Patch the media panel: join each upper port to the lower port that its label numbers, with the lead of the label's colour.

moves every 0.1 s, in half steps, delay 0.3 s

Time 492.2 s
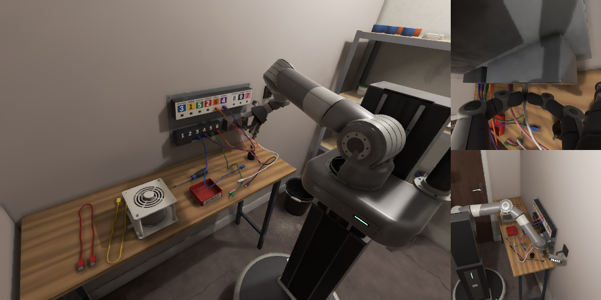C533 R533640536425566496559569542005t500483658i530626655m500511661r470626656e555546457

R497500503
hold
hold
R497500501t500505497m500491495
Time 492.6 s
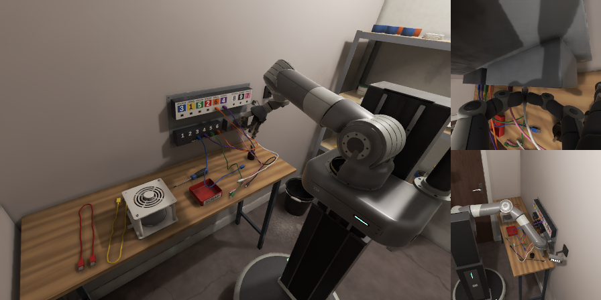C533 R532640537425566496559569541005t500483658i530626655m500511661r470626656e555547458

Rt500500501m500499500
R498500499503502499500t500498500m500501500
R496502499507506498500t500497500m500503500
R497502497509508499500t500495500m500505500
R500500496511508500500t500494500m500509500
R501500496511508500500t500497500i500499501m500508499r500499501
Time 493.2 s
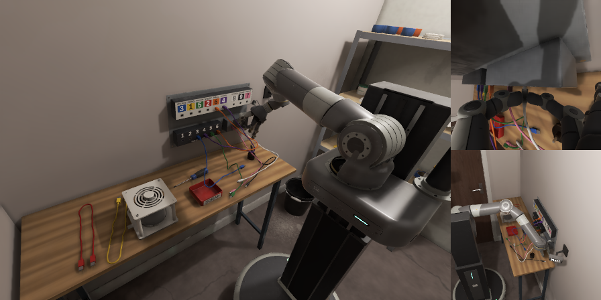C533 R532640537425566498560569542006t500483658i530626655m500512661r470626656e554547457

R502502494509508499500t500499500m500504499
R502502494509508499500
R501502496509508499500t500501500i500499501m500499500
R500500496509508499500
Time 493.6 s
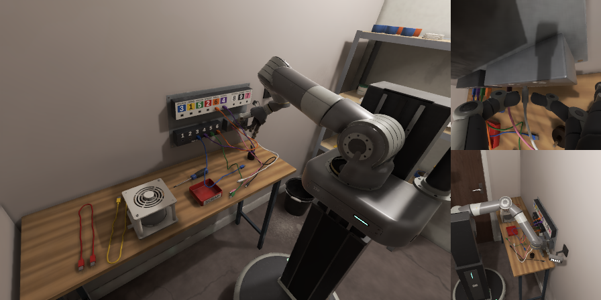C533 R532641536425566508562565543019t500478658i530626655m500520661r470626656e549544454

R500500496509506499500
R500500496509506499500
R501502496509508499500
hold
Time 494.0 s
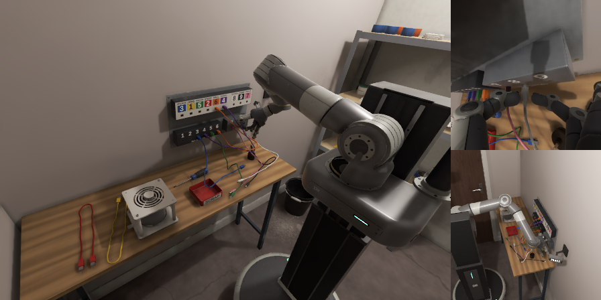C533 R532641535427566517565562544018t500478658i530625656m500520660r470625657e544542450

hold
hold
R500500500502502501500
R499500497506506502500
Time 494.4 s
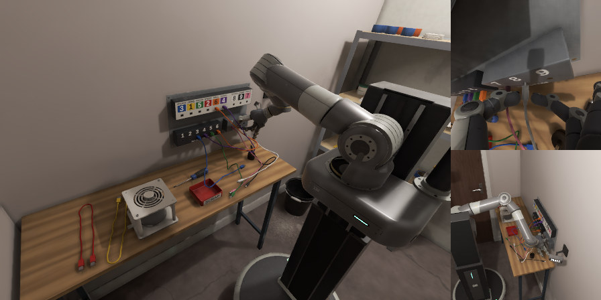C533 R532641535428565523568559544018t500479658i530625656m500519660r470625657e541541448

R499502497505506504500
R501502498505506504500
R500502500507506505500
R496502499507506505500
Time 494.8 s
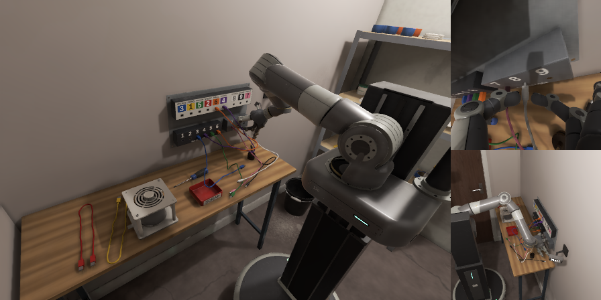C533 R532641535428564527568559544018t500479658i530625656m500519660r470625657e540541447

R497502497505506504500
R499502497505506504500
R500500500503504503500
hold
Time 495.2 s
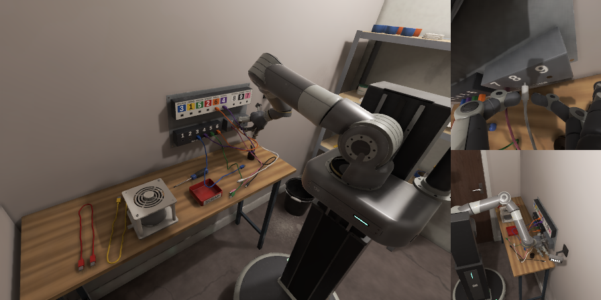C533 R531642535427560533568559543018t500479658i530625656m500519660r470625657e539541446

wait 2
Rt500505500m500495500
hold
Rm500494500
Rt500501500m500494500
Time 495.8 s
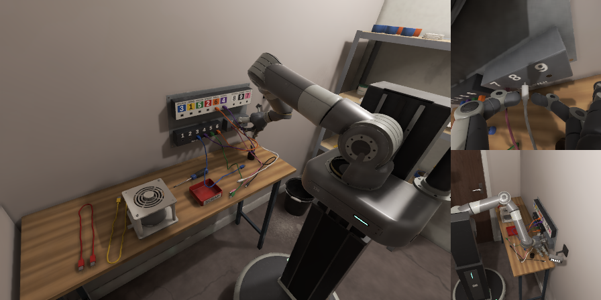C533 R531642535427558535568559543018t500479658i530625656m500519660r470625657e538541446

Rt500506496i500497503m500488493r500498502
Rt500513491i500493506m500478484r500494505
Rt500519486i500493506m500470476r500491508
Rt500518488i500492506m500472479r500492507
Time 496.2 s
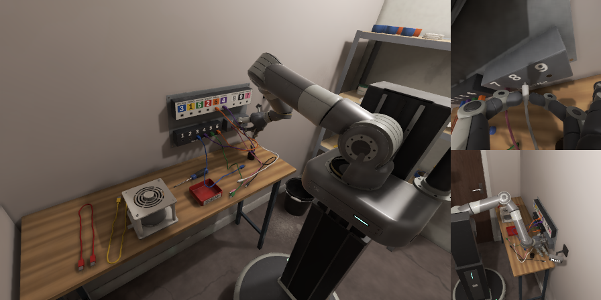C533 R531642535427558535568559543010t500482659i530625656m500515661r470625657e538541446

Rt500519489i500492506m500471480r500492506
Ri500492506r500492506
Ri500492505r500494505
Ri500492505
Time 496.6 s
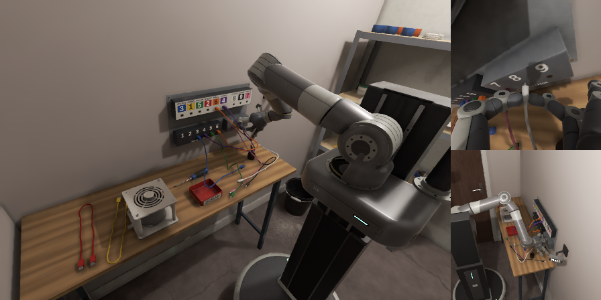C533 R531642535427558535568559543006t500484656i530618663m500513658r470618663e538541446

Ri500492505r500499500
Ri500516488r500511491
Rr500514489
Ri500518487r500516487
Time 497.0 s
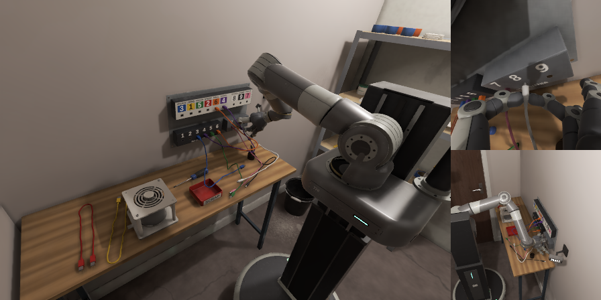C533 R531642535427558535568559543005t500484657i530608669m500513659r470608670e538541446

Ri500509493r500511491
hold
hold
hold
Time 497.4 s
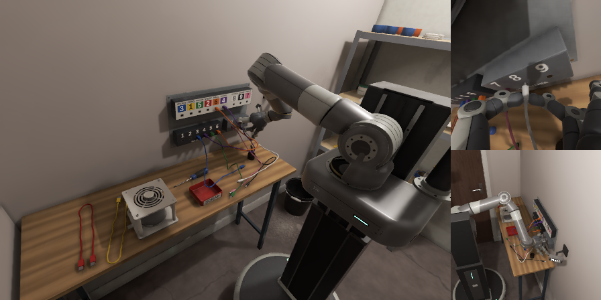C533 R531642535427558535568559543005t500484657i530623659m500513659r470620660e538541446

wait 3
R502500501498498499500
R499500504497496497500
R494498511495494496500
R490498516493492495500
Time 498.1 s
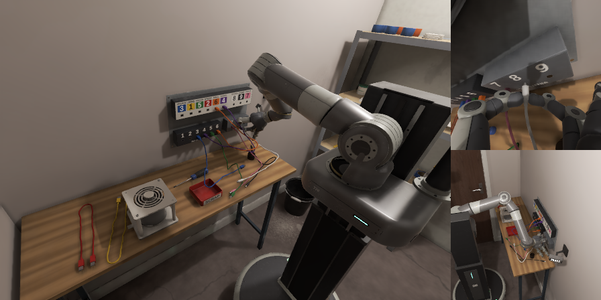C533 R531642535427558535568559543005t500484657i530626656m500513659r470627655e538541446

R489498517491492495500
R489500517492492493500
R491500514492492493500
R489502513491494495500
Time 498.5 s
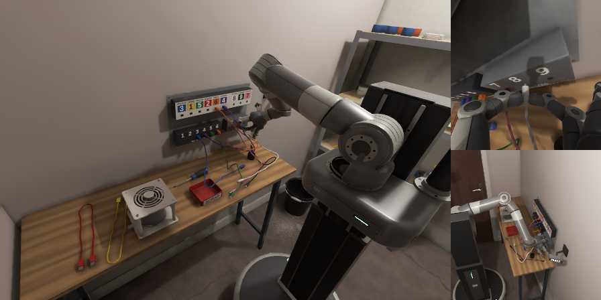C533 R531642536427562529568559544005t500484657i530626656m500513659r470627655e540542447

R488502515498500499500
R488504515505504504500
R486504514505504504500
hold
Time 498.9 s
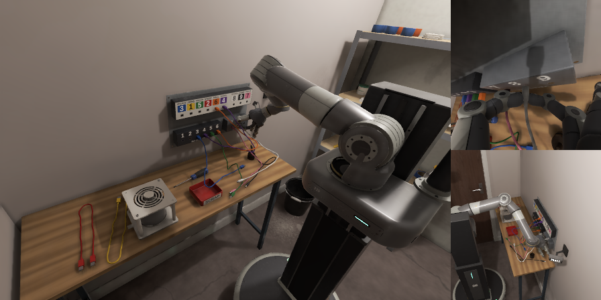C533 R530642536428567521568559544005t500484656i530626656m500513658r470627655e541543448

hold
R495500509t500510495m500484492
R500498504t500500501m500499500
R499498502t500499500m500501500
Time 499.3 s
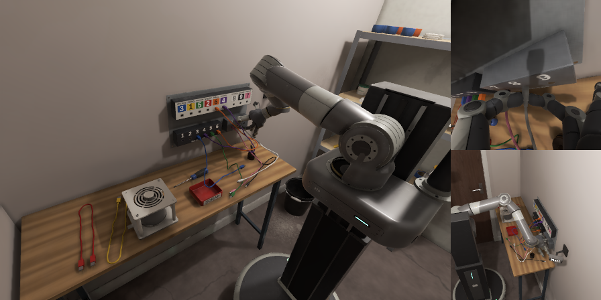C533 R530642536428565524568559544005t500484656i530626656m500513658r470627655e540543448

R499498504t500498500m500502500
R504490506t500497499m500502499
R513480505
R525472494t500498499
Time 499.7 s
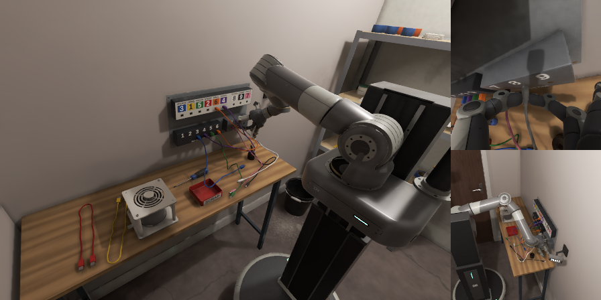C533 R531641536428565524568559544009t500483657i530626656m500515659r470627655e540542448

R534470483t500499501i500499501m500503501r500499501
R540466472t500498501
R542468467m500503502r500498501
R537470469r500499501
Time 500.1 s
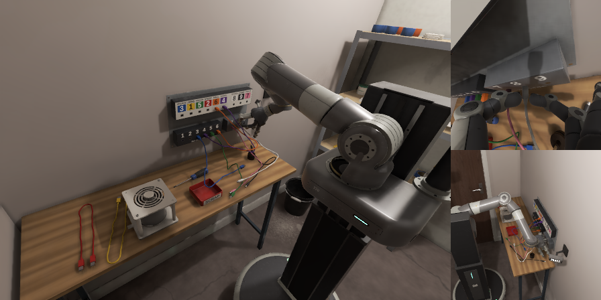C533 R534638536428565524568559544013t500480656i530626656m500516658r470627655e542539448

R529476472t500499501
R516488485
Rr500499501
hold
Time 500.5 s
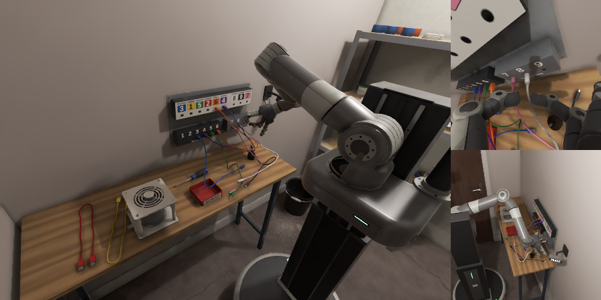C533 R543631530428565525568559544017t500479657i530625656m500519660r470625657e543532447

R500500500
R501500496499502497500
R509508486498512493500t500503499i500498502m500496498r500499501
R517516472497524486500t500502500i500499500m500498500r500499500
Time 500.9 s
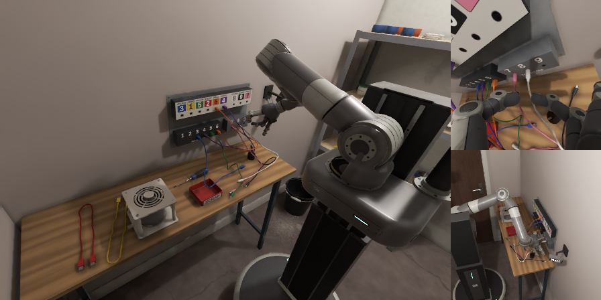C533 R545629528428565524568559544018t500478658i530625656m500519660r470625657e544530446

R526524454492536476500t500504498i500497502m500494497r500498501
R532530442488544470500t500508497i500494505m500489495r500495504
R535532438483548470500t500501500i500501499m500498500r500501500
R537534439479550471500i500503498m500504503r500502498
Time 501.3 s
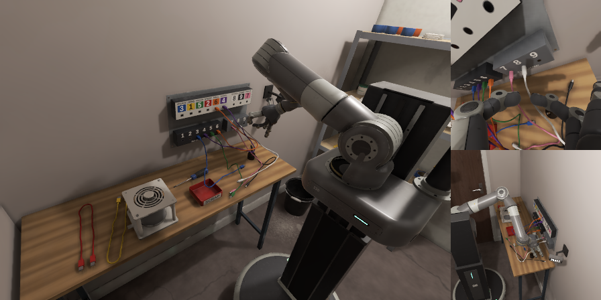C533 R547631525434569530575556537015t500479657i530624658m500517659r470624658e539529442

R537534439476550472500t500497502
R536534437474550473500
R535534438472550479500
R537534439470550483500t500499500e476516466
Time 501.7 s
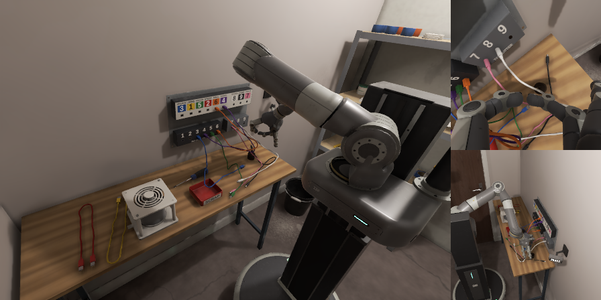C533 R555638512463585538592540501007t500483657i530623658m500513658r470623658e522530424

R539534440468548484500
R537536441466548488500
R535540440465548491500
R531546445465546496500
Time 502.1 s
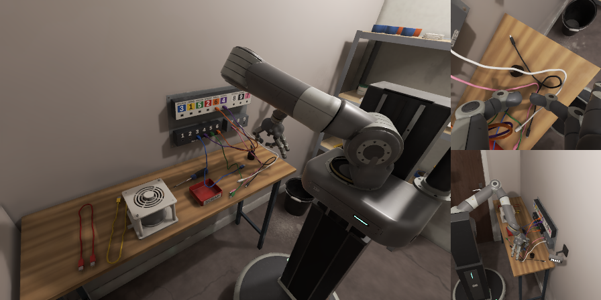C533 R564646498490596528589522459013t500481658i530625657m500517660r470624657e514533413

R515558465477532498500
R499570485487516500500
R490564498494506500500e501546522
R489550502e497540509
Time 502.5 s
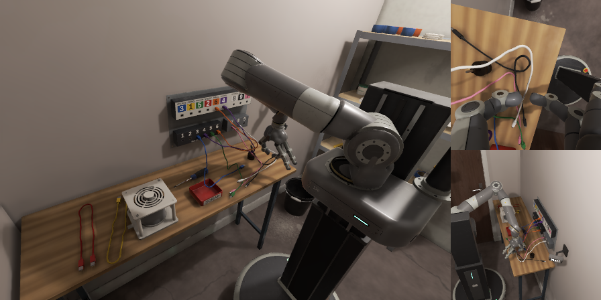C533 R572655485501600504568502427013t500480658i530625657m500517660r470624657e516535417

R494528500
hold
hold
hold
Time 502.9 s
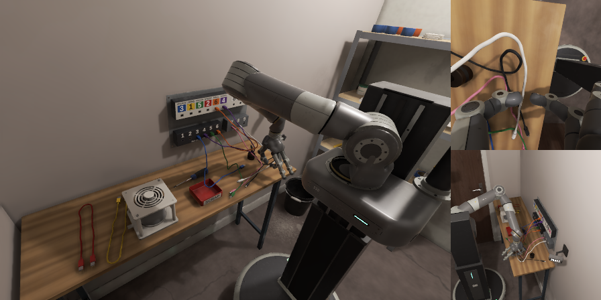C533 R570669483502600498562497422013t500480658i530625657m500517660r470624657e516544422

hold
R499508502
R499514504
R499512502
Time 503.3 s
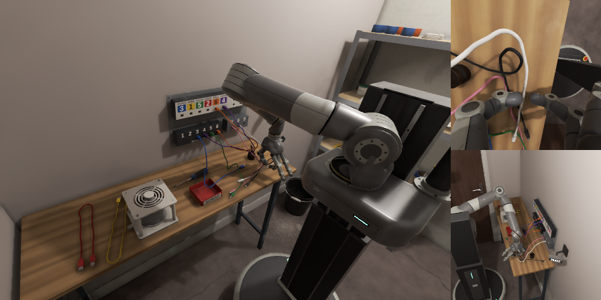C533 R570670483502600498563497422013t500480658i530625657m500517660r470624657e516545422

hold
hold
hold
Rt500505500m500495500
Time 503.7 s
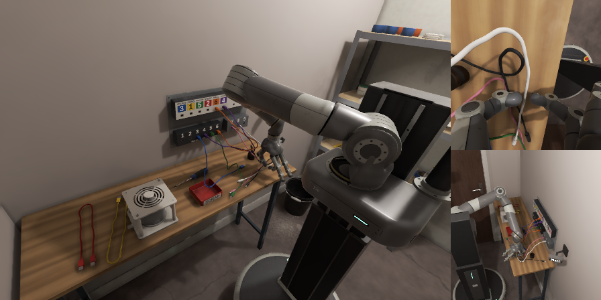C533 R570672483502600498563497422013t500480658i530625657m500517660r470624657e516546423

hold
Rm500495500
Rt500504500m500495500
Rt500503500m500495500
Rt500503500m500495500
